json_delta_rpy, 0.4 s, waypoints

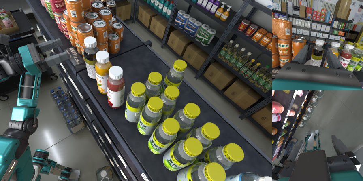R 483 -226 1235, 0 0 -100, 0 -100 0, 94. L 252 409 1575, 76 65 7, 65 -76 -1, 64. Camera 538 9 1980, 0 57 -82, 98 15 11

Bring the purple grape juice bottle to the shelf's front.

{"right": {"position": {"x": 0.1, "y": 0.0, "z": 0.0}}, "left": {"position": {"x": -25.9, "y": -17.0, "z": -7.6}, "rotation": {"roll": 3.6, "pitch": -4.5, "yaw": 2.4}}}
